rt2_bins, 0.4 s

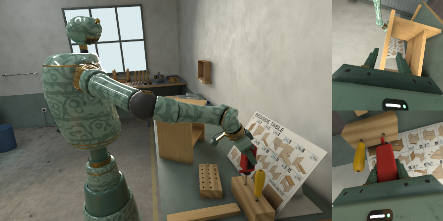R 568 -575 1017, 48 -13 -87, 26 97 0, 42. L 397 87 1090, 18 -98 0, 0 0 -100, 50. Base. Camera 73 -1051 1443, 31 89 -32, 93 -35 -7

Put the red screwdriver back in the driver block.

0 128 129 120 128 128 128 183 128 128 128 128 128 128 140 128 128 128
